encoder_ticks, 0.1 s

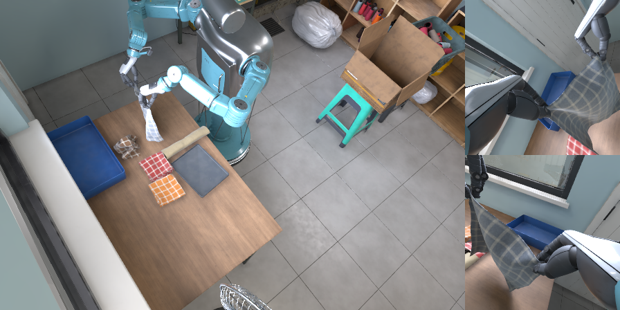R joints 85 49 -70 118 59 -67 78, 529 -113 232, -1 44 -90, 100 1 0, 0, tips 16 39 125, 24 48 125, 5 48 126. L joints 115 36 -90 109 67 -68 46, 558 79 316, 20 6 -98, -85 51 -15, 0, tips 14 -42 125, 17 -53 126, 4 -49 125. Torso joints 255. Base. Camera 933 908 1505, -39 -31 -87, -78 61 13
3011,2610,1254,3396,2718,1290,2933,0,16,39,125,24,48,125,5,48,126,3359,2453,1029,3285,2808,1277,2575,0,14,-42,125,17,-53,126,4,-49,125,255,0,0,2048

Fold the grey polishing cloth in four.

3051,2582,1240,3388,2703,1220,2929,0,17,62,116,19,35,119,5,41,122,3340,2452,1032,3289,2783,1250,2670,0,17,-65,116,19,-37,120,5,-44,122,257,0,0,2048
